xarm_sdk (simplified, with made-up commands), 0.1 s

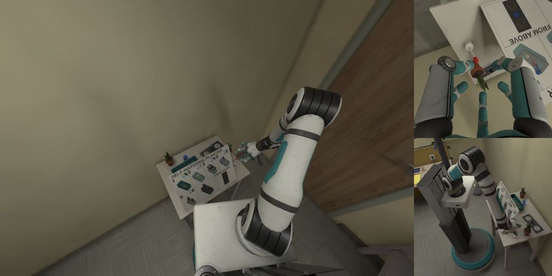R 516 -128 188, 26 45 -85, 59 62 51, 65, tips 0 -41 146, 39 -13 146, 24 33 146, -24 33 146, -39 -13 146. Base. Camera 19 177 1003, 63 -7 -77, -11 -99 0
arm.set_servo_cartesian([516.4, -127.7, 187.7, 149.2, -5.8, 139.8])
arm.set_gripper_position(350)
arm.move_thumb(0.0, -40.8, 146.4)
arm.move_index(38.6, -12.7, 146.5)
arm.move_middle(23.9, 32.6, 146.5)
arm.move_ring(-23.9, 32.6, 146.5)
arm.move_little(-38.6, -12.7, 146.5)
base.move(0.0, 0.0, 0.0)

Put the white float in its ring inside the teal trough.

arm.set_servo_cartesian([518.0, -125.4, 178.9, 149.4, -5.7, 140.5])
arm.set_gripper_position(310)
arm.move_thumb(0.0, -35.8, 146.4)
arm.move_index(34.1, -11.2, 146.4)
arm.move_middle(20.9, 29.1, 146.5)
arm.move_ring(-20.9, 29.1, 146.5)
arm.move_little(-34.1, -11.2, 146.5)
base.move(-0.1, 0.1, 0.0)
